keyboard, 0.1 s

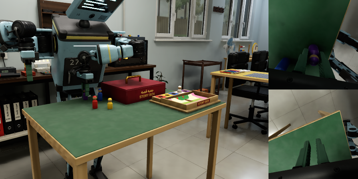R -460 172 935, 1 100 1, -51 0 86, 15. L -276 306 1198, 0 100 0, -65 0 76, 25. Base. Camera 343, 0 23 97, 100 -1 0

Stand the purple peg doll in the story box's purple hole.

L> d4 r17 x8
